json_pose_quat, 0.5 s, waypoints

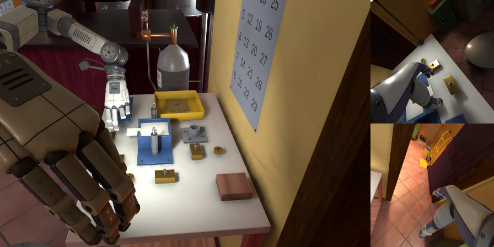R 624 -36 398, 0 0 -100, 100 0 0, 96, tips 15 -12 123, 21 106 124, 4 106 125, -13 107 122, -28 104 102. L 290 450 96, -1 8 -100, -48 88 8, 69, tips 15 -5 125, 23 -88 126, 6 -89 126, -10 -40 66, -21 -39 60. Base. Camera 785 -161 598, -30 77 -56, 92 38 3
{"right": {"position": [0.624, -0.036, 0.398], "rotation": [0.000, -0.707, -0.707, 0.000], "gripper": 0.096, "thumb": [0.015, -0.012, 0.123], "index": [0.021, 0.106, 0.124], "middle": [0.004, 0.106, 0.125], "ring": [-0.013, 0.107, 0.122], "little": [-0.028, 0.104, 0.102]}, "left": {"position": [0.290, 0.450, 0.096], "rotation": [0.005, -0.246, 0.968, 0.041], "gripper": 0.069, "thumb": [0.015, -0.005, 0.125], "index": [0.023, -0.088, 0.126], "middle": [0.006, -0.089, 0.126], "ring": [-0.010, -0.040, 0.066], "little": [-0.021, -0.039, 0.060]}, "base": [0.000, 0.000, 0.000]}

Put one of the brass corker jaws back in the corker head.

{"right": {"position": [0.624, -0.035, 0.399]}, "left": {"position": [0.265, 0.440, 0.064], "rotation": [-0.014, -0.245, 0.968, 0.063], "index": [0.023, -0.089, 0.126]}}
